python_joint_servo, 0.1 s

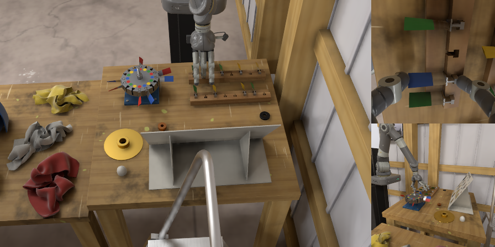R joints 24 18 42 138 -49 25 41, 457 99 42, 20 2 -98, 97 11 20, 68, tips 0 -47 176, 30 106 171, 0 45 178, -30 106 170. Torso joints 749. Base. Camera 1717 162 1217, -63 -7 -77, -8 100 -3
arm.servo_j([0.416, 0.323, 0.735, 2.403, -0.847, 0.438, 0.724])
arm.gripper.move(0.068)
arm.move_thumb(0.000, -0.047, 0.176)
arm.move_index(0.030, 0.106, 0.171)
arm.move_middle(0.000, 0.045, 0.178)
arm.move_ring(-0.030, 0.106, 0.170)
torso.move(0.749)
base.move(0.000, 0.000, 0.000)

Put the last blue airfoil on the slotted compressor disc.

arm.servo_j([0.456, 0.337, 0.773, 2.380, -0.803, 0.481, 0.651])
arm.gripper.move(0.053)
arm.move_thumb(0.000, -0.035, 0.174)
arm.move_index(0.030, 0.097, 0.175)
arm.move_middle(0.000, 0.025, 0.175)
arm.move_ring(-0.030, 0.098, 0.174)
